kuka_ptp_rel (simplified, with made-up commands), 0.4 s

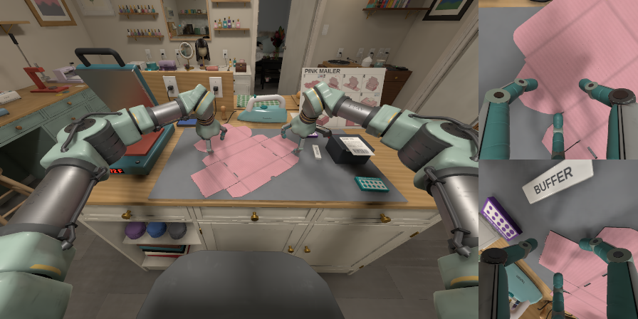R joints 95 33 -91 74 -129 89 76, 691 -229 913, 40 0 -92, -46 86 -20, 74, tips 0 -45 146, 39 23 146, -39 23 146. L joints 92 22 -87 73 -136 95 -37, 686 129 904, 39 1 -92, 46 -87 19, 74, tips 0 45 147, 39 -22 147, -39 -23 146. Torso joints 265. Base. Head 1 41. Camera 111 1 1308, 75 1 -66, 2 -100 0

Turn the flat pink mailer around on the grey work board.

R: PTP_REL {A1 -0.81, A2 -0.45, A3 0.02, A4 -0.05, A5 -0.43, A6 -0.59, A7 0.78}
L: PTP_REL {A1 -0.07, A2 1.13, A3 0.19, A4 0.33, A5 0.79, A6 -0.04, A7 -0.94}
L: GRIP(82.2)
